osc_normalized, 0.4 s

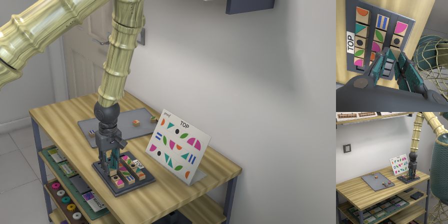R 439 -407 64, 1 0 -100, -82 57 -1, 25. Base. Camera -412 -933 825, 83 30 -47, 36 -93 4

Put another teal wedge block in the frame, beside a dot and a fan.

[-0.002, -0.002, -0.099, 0.000, 0.000, 0.000, 0.73, 0.000, 0.000, 0.000]
